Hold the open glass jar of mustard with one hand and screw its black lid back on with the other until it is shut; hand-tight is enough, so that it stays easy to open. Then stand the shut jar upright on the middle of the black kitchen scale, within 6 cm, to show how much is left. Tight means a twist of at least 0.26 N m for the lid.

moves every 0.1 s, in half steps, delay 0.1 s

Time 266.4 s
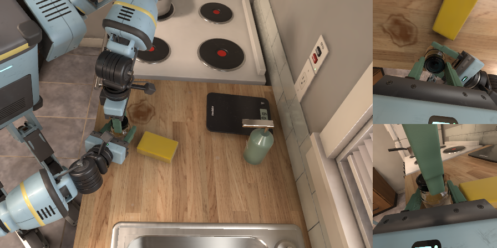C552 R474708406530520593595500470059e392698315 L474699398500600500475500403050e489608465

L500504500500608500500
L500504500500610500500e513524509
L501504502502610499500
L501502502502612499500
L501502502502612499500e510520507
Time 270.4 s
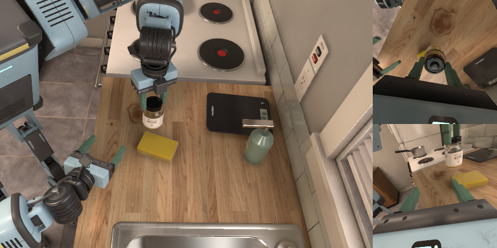C552 R466699382530520593595500470080e380695299 L502683407499600500583501556050e492628484

R500500500 L602500530499466498500
L603500531500464500500
L603500531502464499500
L600500530501464497500
L599500529499466498500e511506482
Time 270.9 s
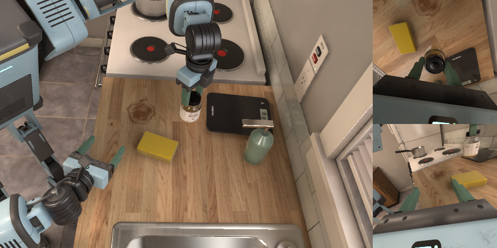C552 R467699382529519594595500470080e380695299 L529683415499600500560501580050e493629484

L600500530500466500500
L602500530502466499500
L601500528501464497500
L599506529501466497500
L594518527501470497500
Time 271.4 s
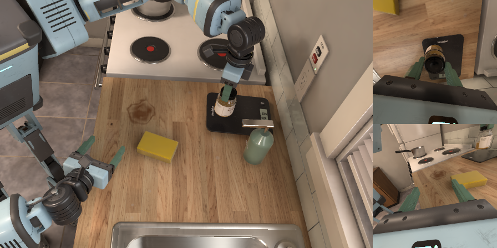C552 R466699382529519594595500470080e380695299 L556684423499600499532501595050e497629473

L570538518501482497500
L539554508499492498500
L517548503500498500500
L504532500
L499514498
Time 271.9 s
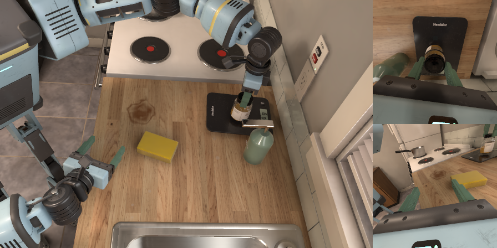C552 R467699382529519594595500470080e380695299 L566695426499600499524501597050e500634465

hold
L500500500
hold
hold
L500502500
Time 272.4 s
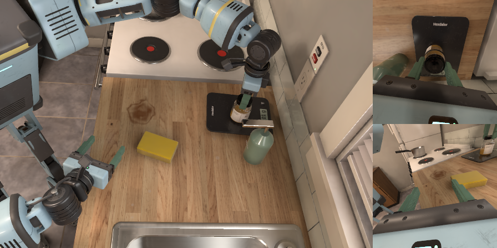C552 R466699382529519594595500470080e380695299 L566695426499600499524501597050e500634465

L500504500
hold
hold
L500504500500500500526
hold
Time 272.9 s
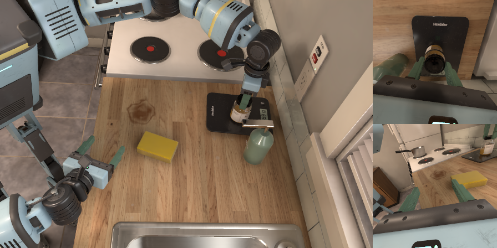C552 R466699382529519594595500470080e380695299 L566696426500600499524501597058e500634466

L500500500
L500494500
L500476500
L496458500
L477440502
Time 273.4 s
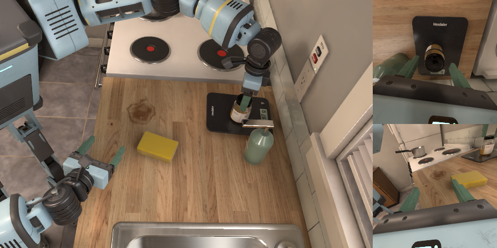C552 R467699382529519594595500470080e380695299 L566691426500600499524501597076e500632466

L454434506
L432442510
L421458510
L433470507
L452480505
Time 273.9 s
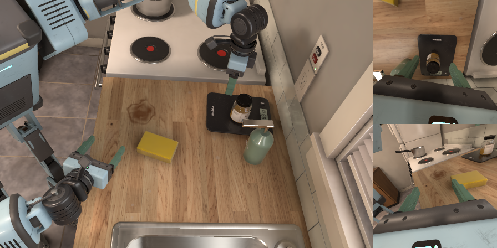C552 R466699382529519594595500470080e380695299 L550677428500600499524501597076e493628481

L475492503
L492498502
hold
L502500499500500500500
hold
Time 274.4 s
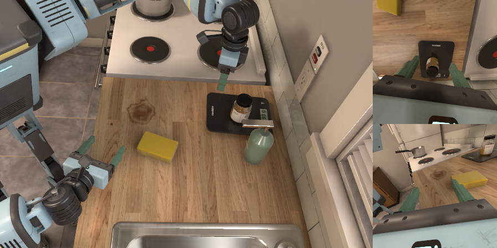C552 R466699382529519594595500470080e380695299 L546676429500600499524501597076e492629484

hold
hold
hold
hold
hold
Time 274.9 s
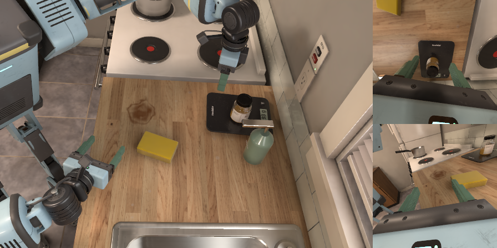C552 R466699382529519594595500470080e380695299 L547676429500600499524501597076e492629484

hold
hold
hold
hold
hold
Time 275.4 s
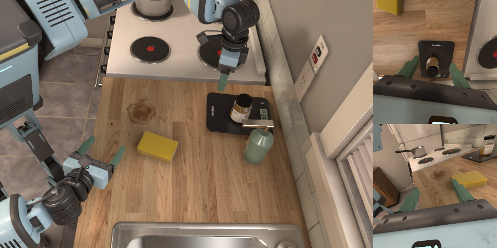C552 R466699382529519594595500470080e380695299 L547676429500600499524501597076e492629484

done
